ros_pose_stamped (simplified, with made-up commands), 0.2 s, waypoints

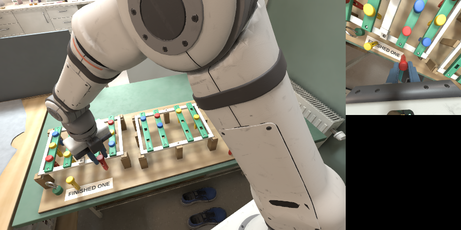R 495 287 146, 0 0 -100, 31 -95 0, 21. Base. Camera 104 221 632, 63 -33 -70, -49 -87 -3
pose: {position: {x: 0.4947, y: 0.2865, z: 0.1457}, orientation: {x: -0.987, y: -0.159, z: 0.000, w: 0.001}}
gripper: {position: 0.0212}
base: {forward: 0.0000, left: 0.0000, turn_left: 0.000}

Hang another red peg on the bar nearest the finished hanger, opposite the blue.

pose: {position: {x: 0.4982, y: 0.2458, z: 0.1873}, orientation: {x: -1.000, y: -0.024, z: 0.000, w: 0.001}}
gripper: {position: 0.0161}
base: {forward: 0.0001, left: 0.0000, turn_left: 0.000}
